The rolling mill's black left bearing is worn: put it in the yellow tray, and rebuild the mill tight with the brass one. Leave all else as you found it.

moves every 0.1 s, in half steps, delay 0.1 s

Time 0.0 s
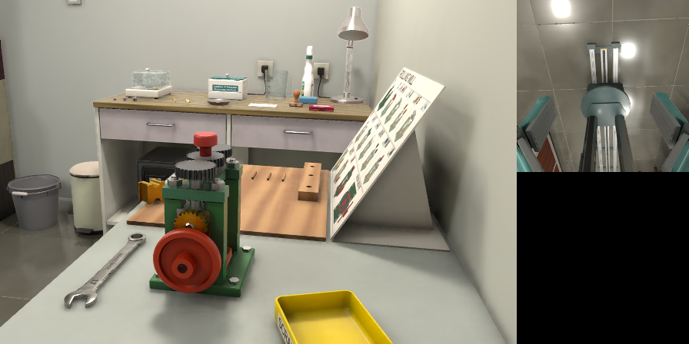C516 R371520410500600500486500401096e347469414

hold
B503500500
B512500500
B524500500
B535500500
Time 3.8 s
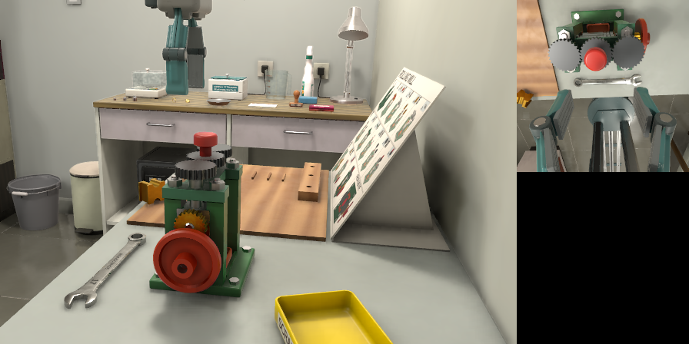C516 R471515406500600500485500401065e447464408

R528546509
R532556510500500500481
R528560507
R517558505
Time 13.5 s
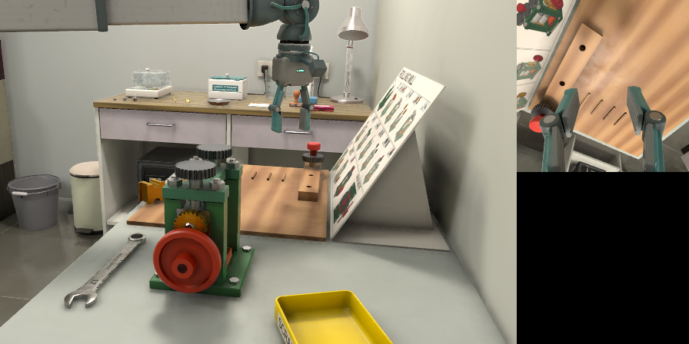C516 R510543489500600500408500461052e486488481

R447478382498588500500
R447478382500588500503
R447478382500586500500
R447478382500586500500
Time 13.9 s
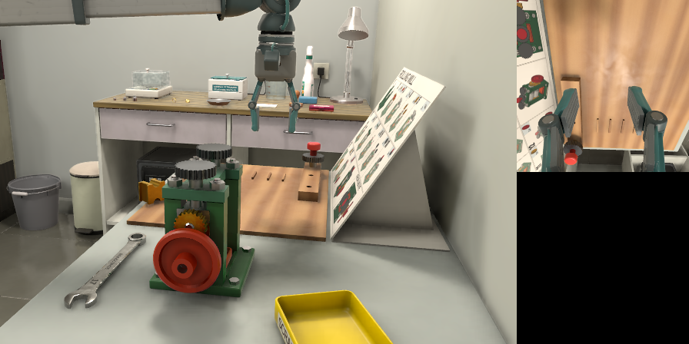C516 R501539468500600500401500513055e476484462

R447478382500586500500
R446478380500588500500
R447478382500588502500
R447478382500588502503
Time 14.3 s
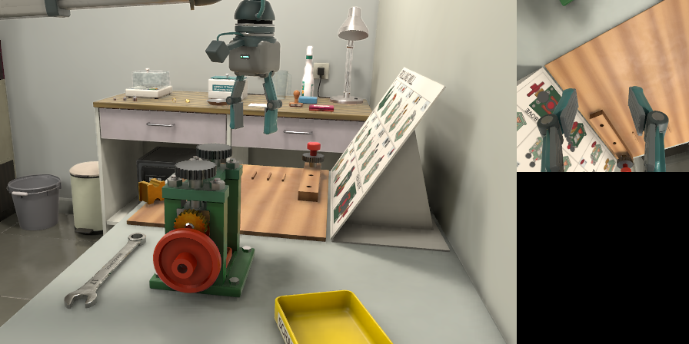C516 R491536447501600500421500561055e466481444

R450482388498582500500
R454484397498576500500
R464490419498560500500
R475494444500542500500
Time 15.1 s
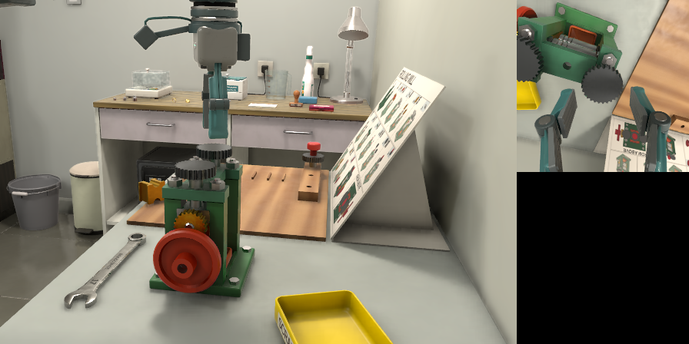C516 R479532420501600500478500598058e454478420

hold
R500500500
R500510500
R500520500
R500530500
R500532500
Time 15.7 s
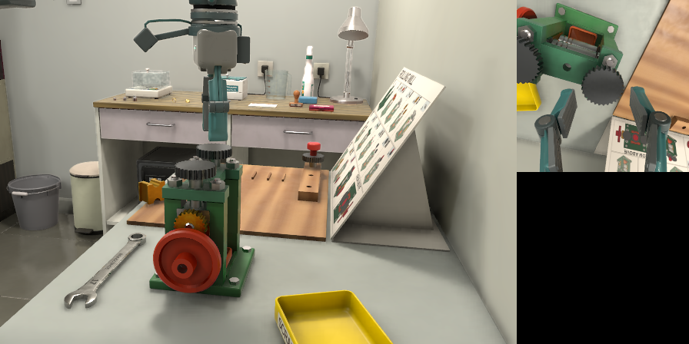C516 R479533420500600500478500598058e454479420

R500532500
R500528500
R500518500
hold
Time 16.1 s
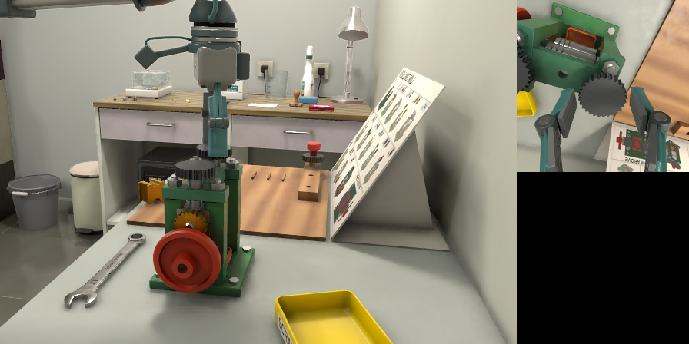C516 R479538420500600500478500598058e454484420

hold
R500500500500500500460
R500500500500500500460
R500500500500500500460
hold
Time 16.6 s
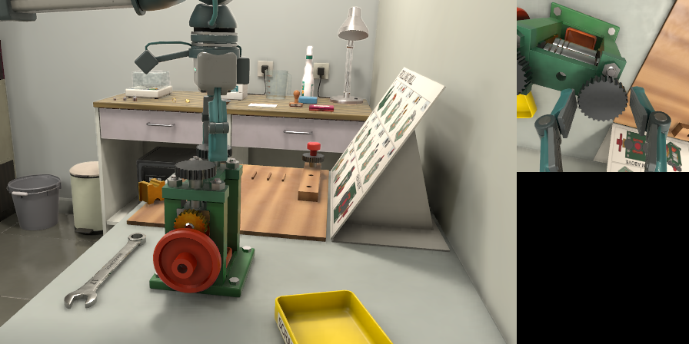C516 R479539420500600500478500598058e454485420

R500500500500500500460
R500500500500500500490
R500500500500500500490
R500500500500500500490
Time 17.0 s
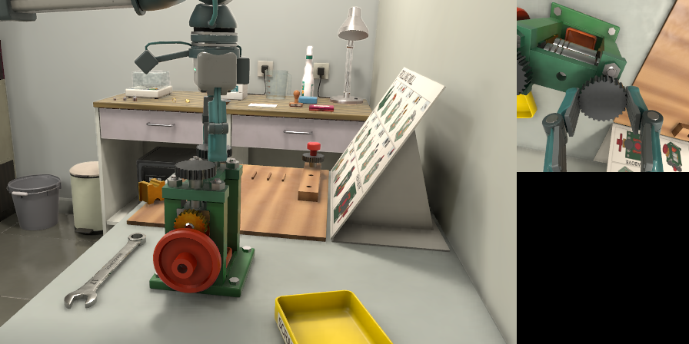C516 R479539420500600500478500598048e454485420

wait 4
R500500500500460500500
R500500500500420500500
R500500500500384500500
R500500500500372500500
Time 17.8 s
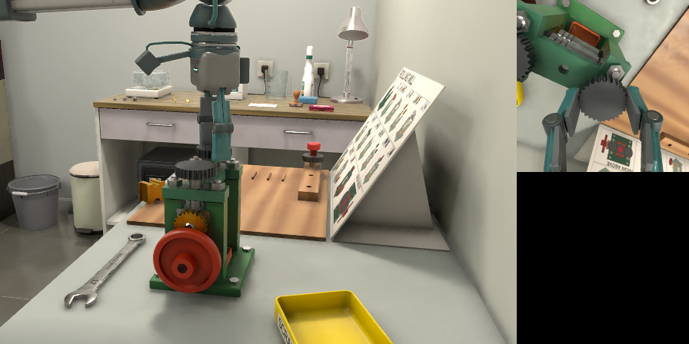C516 R479539420500600500452500588048e454485420

R500500500500366500500
R500500500500366500500
R500500500500366500500
R500500500498366500500
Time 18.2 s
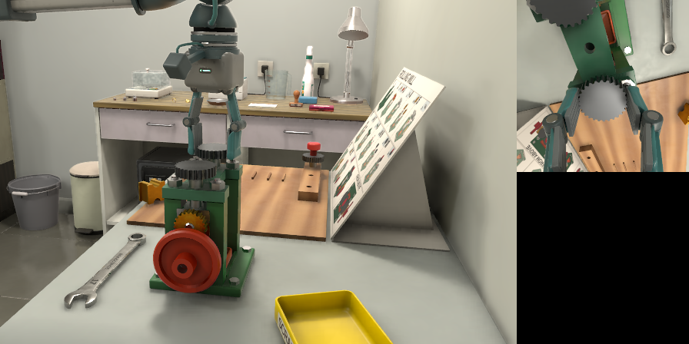C516 R479539420500600500404500528048e454485420

R500500500498366500500
R500500500500366500500
R502500500500366500500
R502500500500366500500
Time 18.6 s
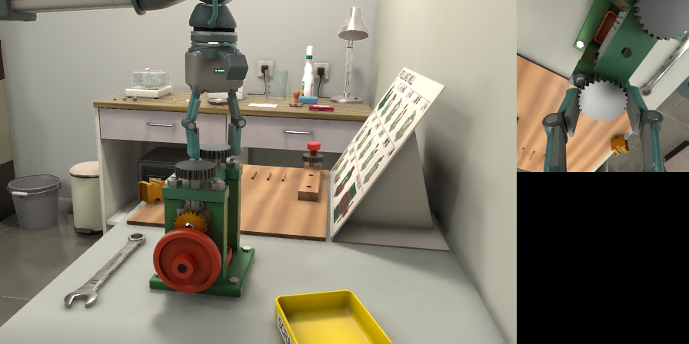C516 R479539420500600500413500450048e454484420

R502500500500366500500
R502500500500364500500
R502500500500364500500
R502500500500366500500
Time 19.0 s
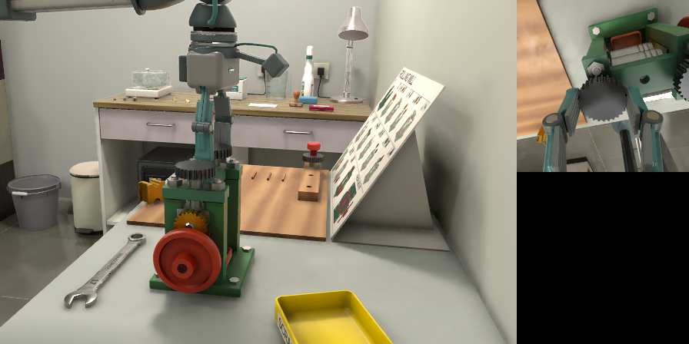C516 R479539420500600500476500403048e454484420

R502500500500366500500
R502500500500366500500
R502500500500366500500
R502500500500366500500
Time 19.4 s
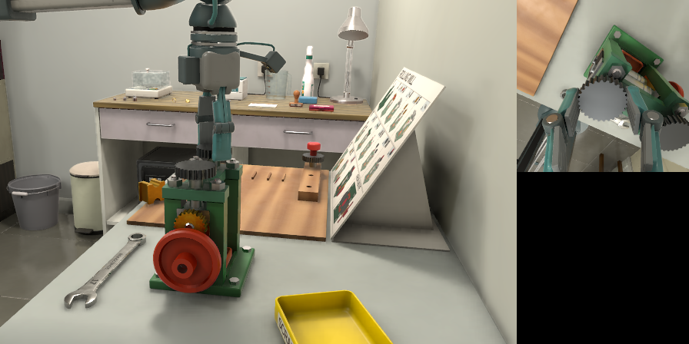C516 R479539420500600500553500415048e454484420

R502500502500366500500
R502500502500366500500
R500500502500366500500
R500500502500364500500
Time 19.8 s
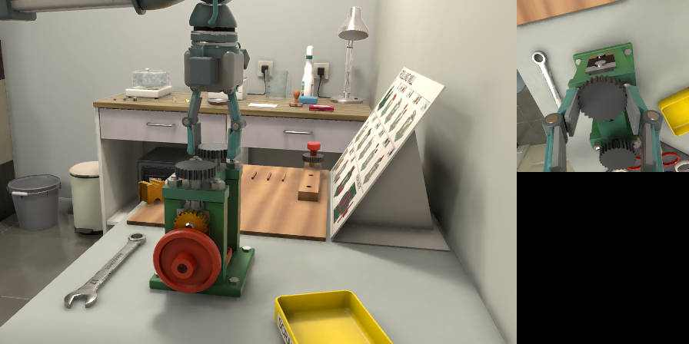C516 R479539420500600500598500479048e454484420

R500500502500364500500
R500500502500366500500
R500500500500366500500
R500500500500368500500
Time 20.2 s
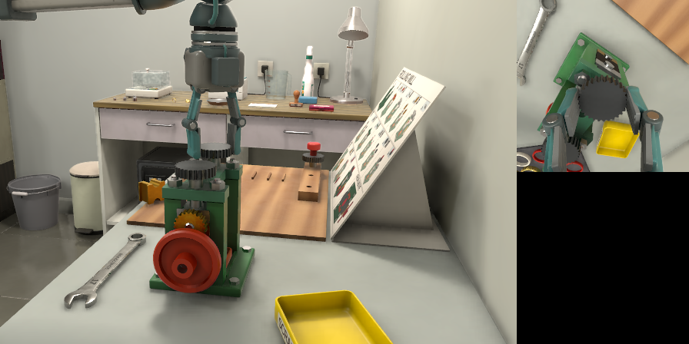C516 R479539420500600500583500556048e454484420

R500500500500380500500
R500500500500400500510
R500500500500436500509
hold
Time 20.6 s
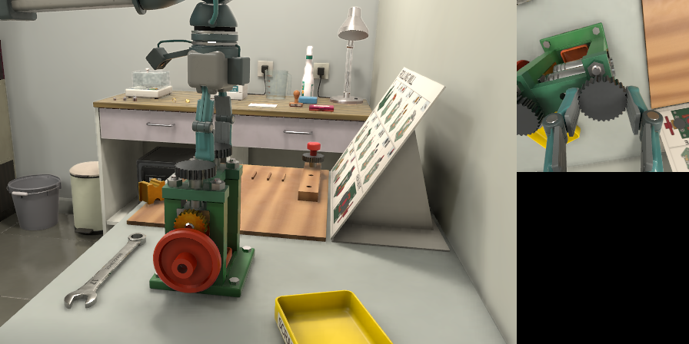C516 R479539420500600500529500596048e454484420

hold
R500500500500506500500
R500500500500540500500
R500500500500580500500
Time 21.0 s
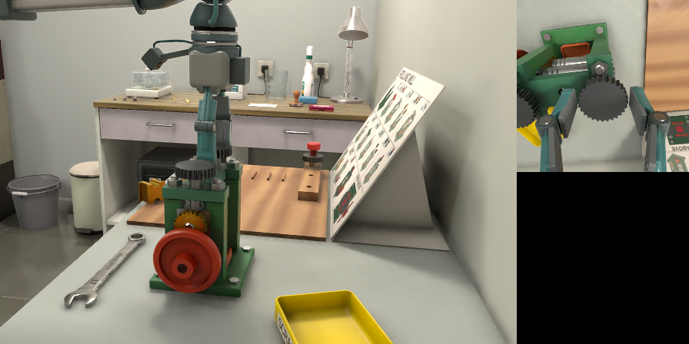C516 R479539420500600500524500597057e454484420

R500500500500612500500
R500500500500626500500
R500500500500632500500
R500500500500634500500
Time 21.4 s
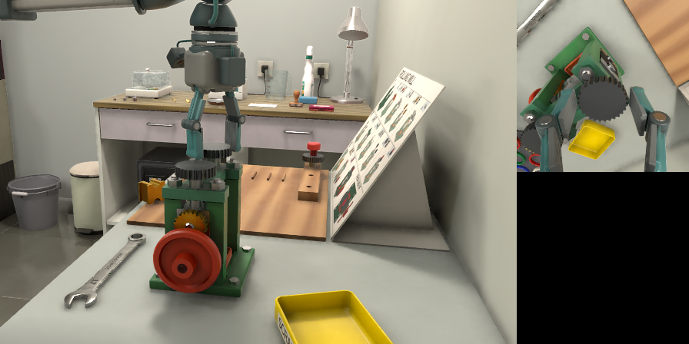C516 R479539420500600500578500563057e454484420

R500500500500634500500
R500500500500634500500
R500500500500634500500
R500500500500634500500
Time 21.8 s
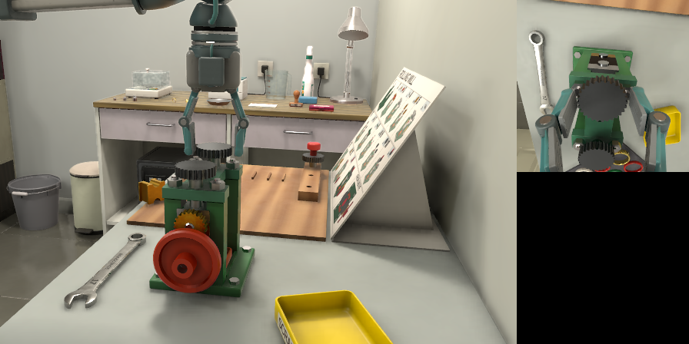C516 R479539420500600500599500488057e454484420

R500500500500636500500
R500500500500636500500
R500500500500634500500
R500500500500634500500
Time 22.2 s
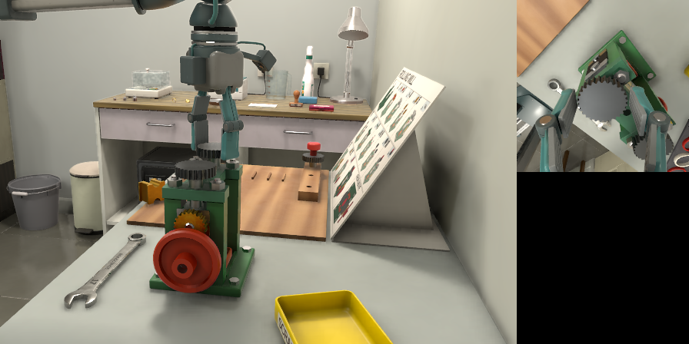C516 R479539420500600500560500420057e454484420

R500500500500634500500
R500500500500634500500
R500500500500634500500
R500500500500636500500
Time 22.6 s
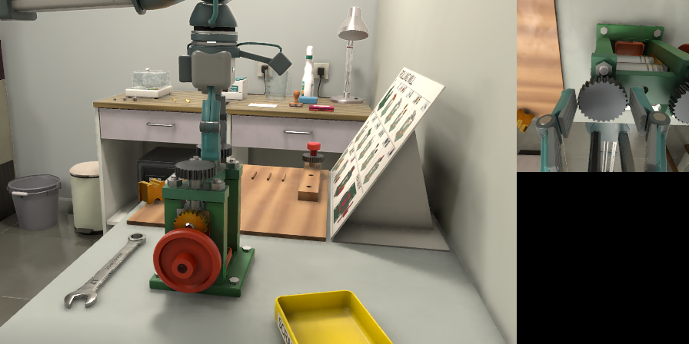C516 R479539420500600500484500401057e454484420

R500500500500636500500
R500500500500634500500
R500500500500634500500
R500500500500634500500
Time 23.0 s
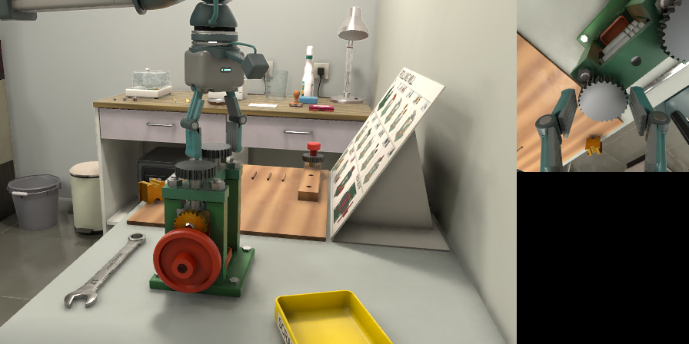C516 R479539420500600500418500443057e454484420

R500500500500634500500
R500500500500634500500
R500500500500636500500
R500500500500636500500
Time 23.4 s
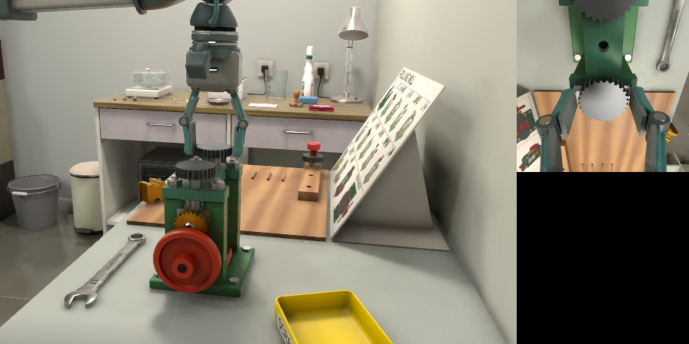C516 R479539420500600500402500520057e454484420

R500500500500634498500
R500500500500632498500
R500500500500618500500
R500500500500600500500
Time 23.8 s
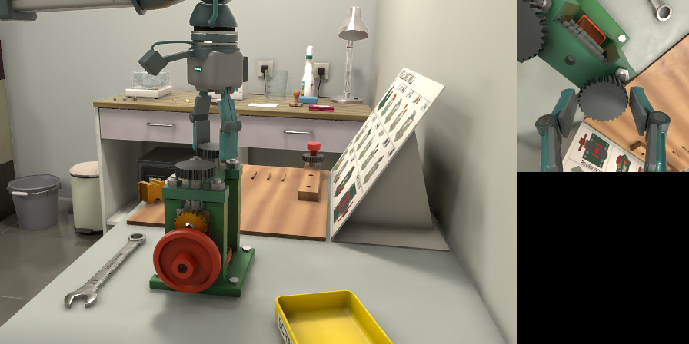C516 R479539420500600500446500584057e454484420

R500500500500564500500
R500500500500532500500
hold
R500500500500502500460
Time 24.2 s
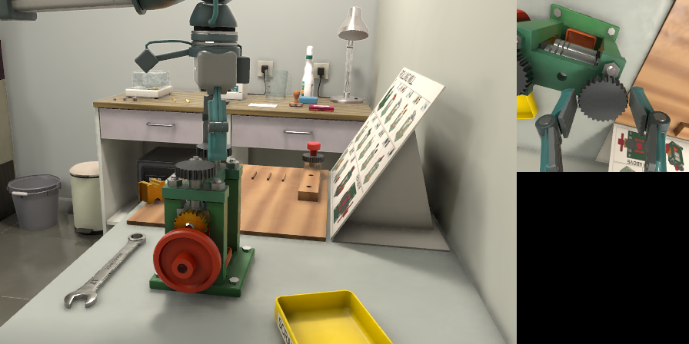C516 R479539420500600500480500598057e454484420

R500500500500500500460
R500500500500500500460
R500500500500500500460
R500500500500500500460
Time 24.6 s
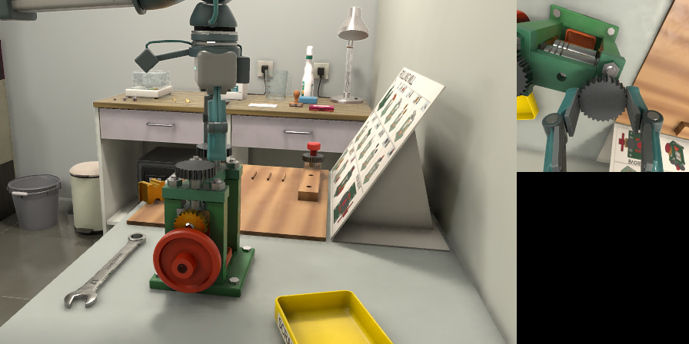C516 R479539420500600500480500598048e454484420

R500500500500500500490
R500500500500500500490
R500500500500500500490
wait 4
R500500500500458500500
R500500500500418500500
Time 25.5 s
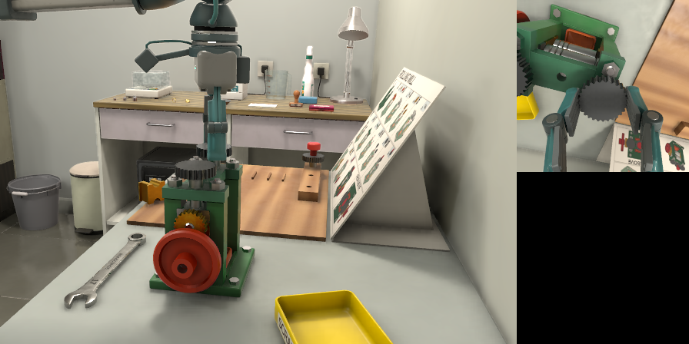C516 R479539420500600500479500598048e454484420

R500500500500384500500
R500500500500374500500
R500500500500368500500
R500500500500366500500
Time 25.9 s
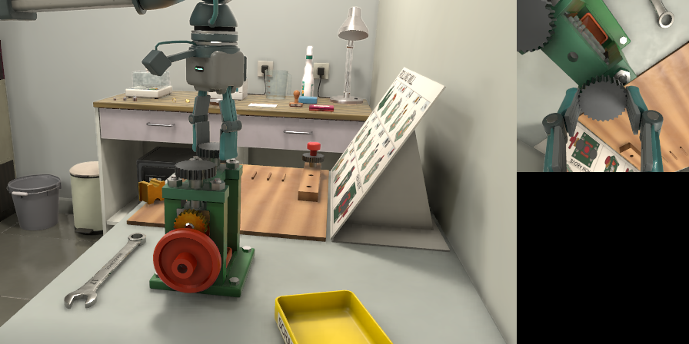C516 R479539420500600500424500565048e454484420

R500500500500364500500
R500500500500364500500
R500500500500366500500
R500500500500366500500
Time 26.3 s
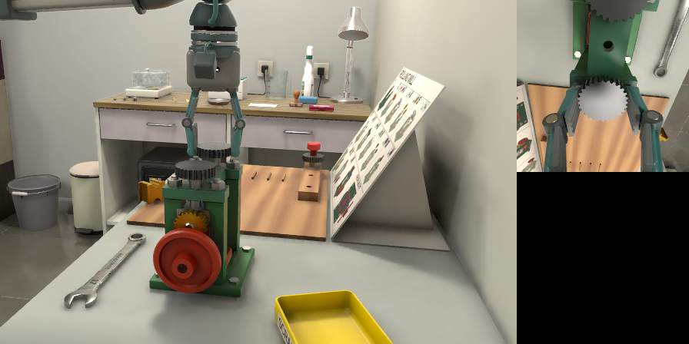C516 R479539420500600500401500489048e454484420

R500500500500366500500
R502500500500364500500
R502500500500364500500
R502500500500366500500
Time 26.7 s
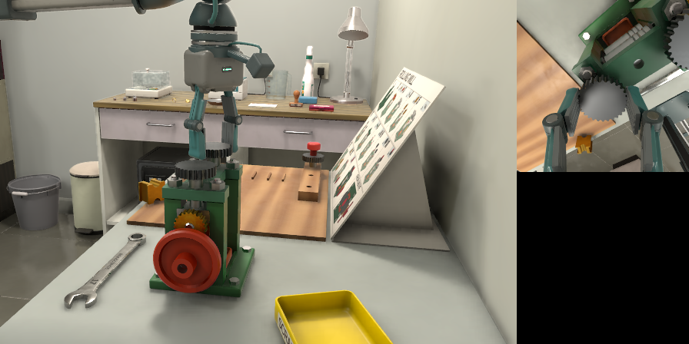C516 R479539420500600500439500421048e454484420

R502500500500366500500
R502500500500366500500
R502500500500364500500
R502500500500364500500
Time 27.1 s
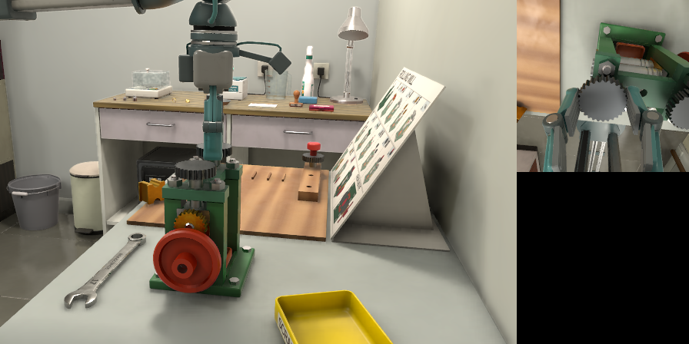C516 R479539420500600500514500401048e454484420

R502500500500366500500
R502500500500366500500
R502500500500366500500
R502500502500364500500
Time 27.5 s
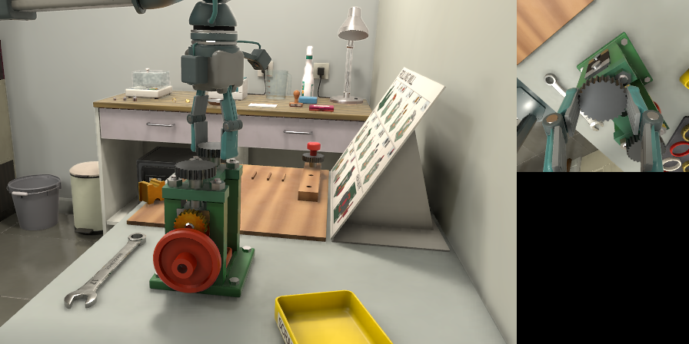C516 R479539420500600500581500442048e454484420

R500500502500364500500
R500500502500364500500
R500500502500366500500
R500500500500366500500
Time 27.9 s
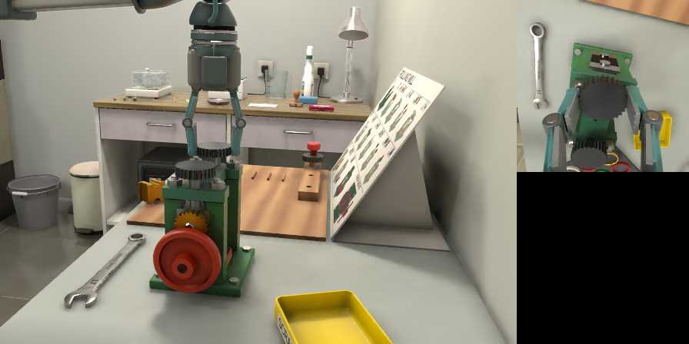C516 R479539420500600500598500519048e454484420

R500500500500366500500
R500500500500368500500
R500500500500380500500
R500500500500400500510
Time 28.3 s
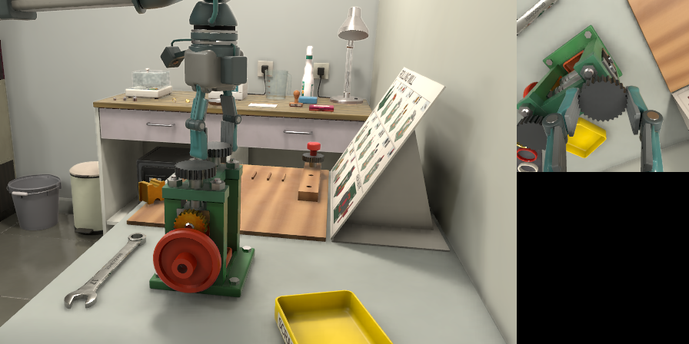C516 R479539420500600500555500583048e454484420

R500500500500436500509
R500500500500468500500
hold
R500500500500504500500
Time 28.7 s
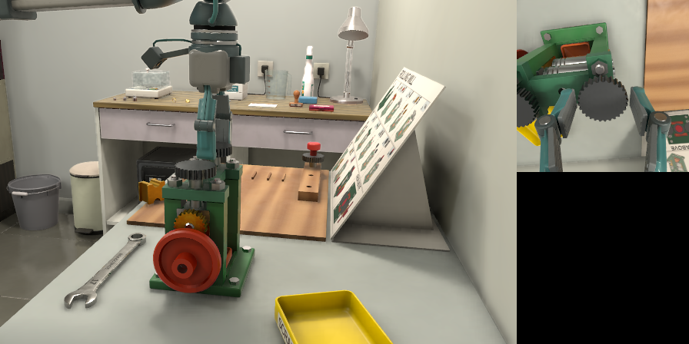C516 R479539420500600500522500598057e454484420

R500500500500540500500
R500500500500580500500
R500500500500612500500
R500500500500628500500
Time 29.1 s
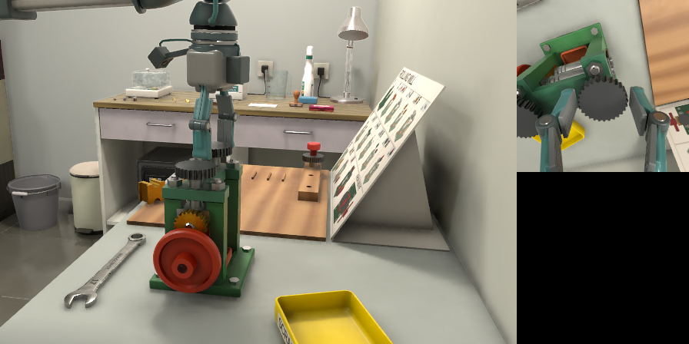C516 R479539420500600500548500588057e454484420

R500500500500632500500
R500500500500634500500
R500500500500634500500
R500500500500636500500
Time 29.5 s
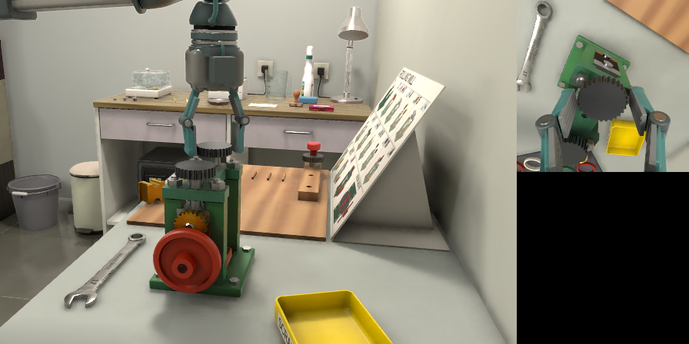C516 R479539420500600500596500528057e454484420

R500500500500636500500
R500500500500634500500
R500500500500634500500
R500500500500634500500
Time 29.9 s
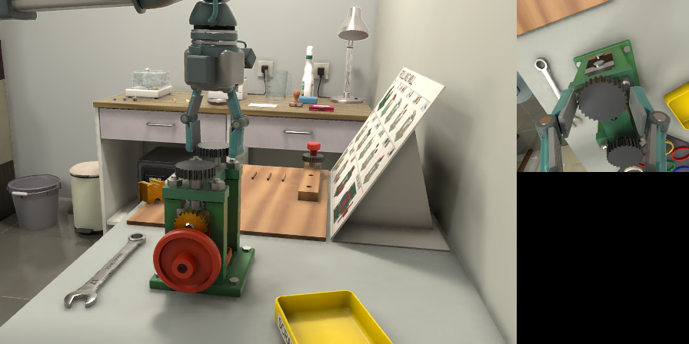C516 R479539420500600500587500450057e454484420

R500500500500634500500
R500500500500634500500
R500500500500634500500
R500500500500636500500
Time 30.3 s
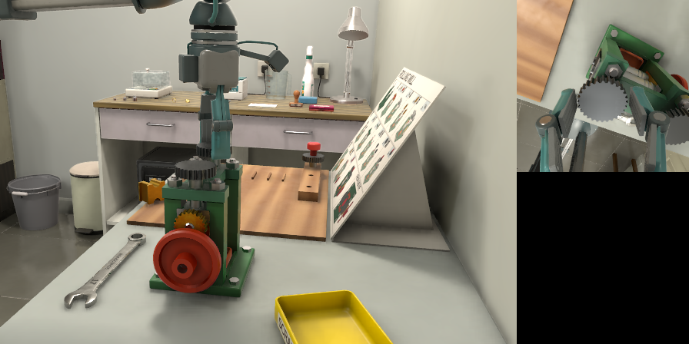C516 R479539420500600500524500403057e454484420

R500500500500636500500
R500500500500636500500
R500500500500634500500
R500500500500634500500
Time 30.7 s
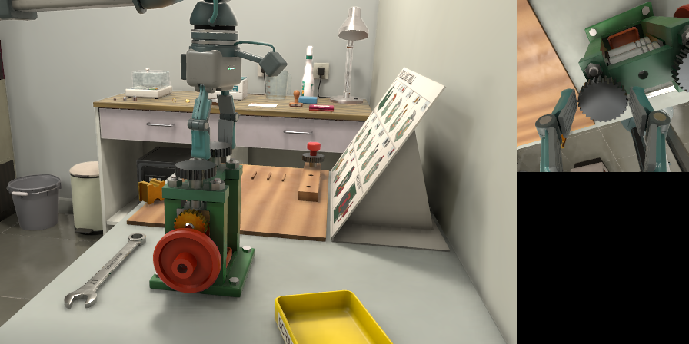C516 R479539420500600500446500416057e454484420

R500500500500634500500
R500500500500634500500
R500500500500634500500
R500500500500634498500
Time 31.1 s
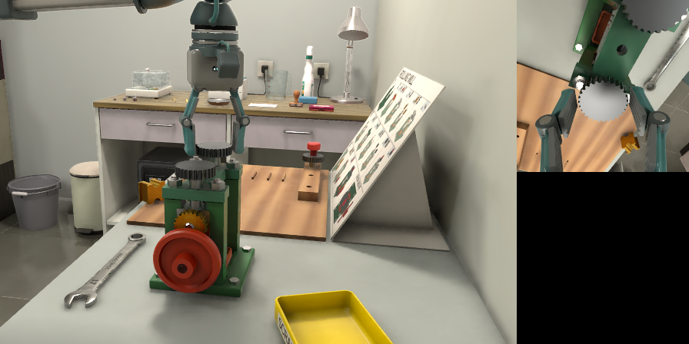C516 R479539420500600500402500480057e454484420

R500500500500636498500
R500500500500636500500
R500500500500634500500
R500500500500632500500
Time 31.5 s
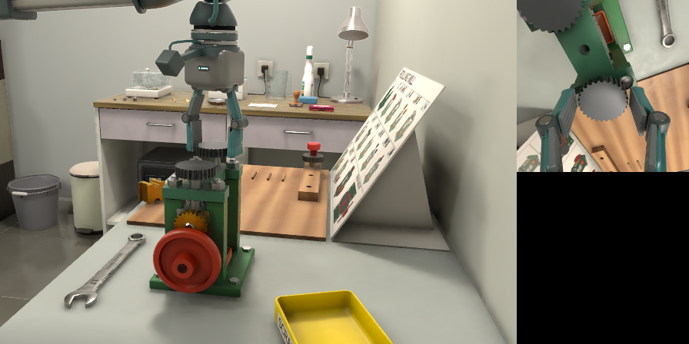C516 R479539420500600500418500557057e454484420

R500500500500618500500
R500500500500600500500
R500500500500564500500
hold
